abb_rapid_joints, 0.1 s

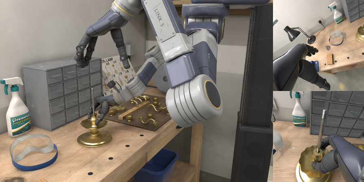R joints 13 56 -109 84 0 -74 142, 526 30 99, 38 37 -85, 83 -54 14, 34, tips 15 22 124, 23 71 125, 7 72 125, -10 42 57, -22 41 51. L joints -92 -66 147 123 82 -115 15, 322 374 413, 0 0 -100, -100 0 0, 96, tips 15 12 123, 21 -106 124, 4 -106 125, -13 -107 122, -28 -104 102. Torso joints 761. Base. Camera 47 1016 536, 27 -92 -28, -96 -28 0
T_ROB_R: MoveAbsJ [13.1,56.0,-108.5,83.7,-0.3,-74.1,141.8], vmax, fine, tool0;
T_ROB_R: g_MoveTo 33.9;
T_ROB_R: Set_thumb [15.2,22.4,124.4];
T_ROB_R: Set_index [23.5,70.9,125.2];
T_ROB_R: Set_middle [7.2,71.8,125.0];
T_ROB_R: Set_ring [-10.3,42.3,56.5];
T_ROB_R: Set_little [-21.7,41.3,51.0];
T_ROB_L: MoveAbsJ [-91.8,-66.2,146.8,123.5,81.8,-114.6,15.3], vmax, fine, tool0;
T_ROB_L: g_MoveTo 96.0;
T_ROB_L: Set_thumb [15.0,12.0,123.1];
T_ROB_L: Set_index [21.1,-105.7,124.2];
T_ROB_L: Set_middle [4.0,-106.2,125.3];
T_ROB_L: Set_ring [-12.5,-106.9,121.5];
T_ROB_L: Set_little [-28.1,-104.4,102.2];
Set_torso [760.7];
Set_base [0.0,0.0,0.0];

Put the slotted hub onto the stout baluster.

T_ROB_R: MoveAbsJ [15.9,57.0,-108.5,88.9,0.2,-76.8,140.1], vmax, fine, tool0;
T_ROB_R: g_MoveTo 46.6;
T_ROB_R: Set_thumb [15.2,15.9,124.4];
T_ROB_R: Set_index [23.4,78.1,125.2];
T_ROB_R: Set_middle [6.2,77.8,125.0];
T_ROB_R: Set_ring [-10.3,40.3,63.5];
T_ROB_R: Set_little [-20.7,39.3,57.0];
T_ROB_L: MoveAbsJ [-91.8,-66.3,146.8,123.5,81.8,-114.6,15.4], vmax, fine, tool0;
Set_base [-0.3,-0.1,0.0];
